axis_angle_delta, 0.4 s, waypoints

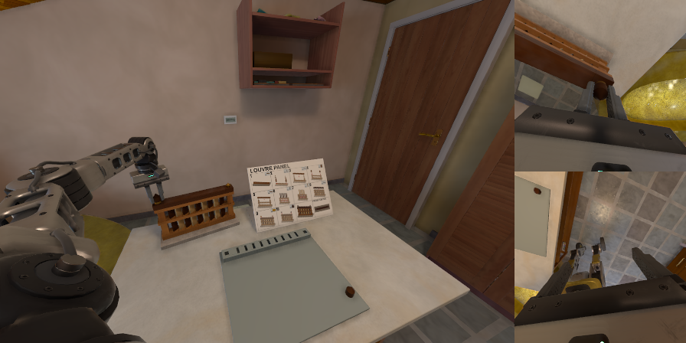R 320 -220 411, 0 0 -100, 0 -100 0, 110. L 301 711 214, 0 0 -100, -98 18 0, 23. Base. Head 39 25. Camera 111 58 588, 70 57 -42, 63 -78 0

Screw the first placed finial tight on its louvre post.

right position: 0.0 0.0 0.0
left position: 0.0 0.0 -0.1; rotation: 0.00 0.00 -1.00 13.5; gripper: 1.7
base: 0.0 0.0 0.0
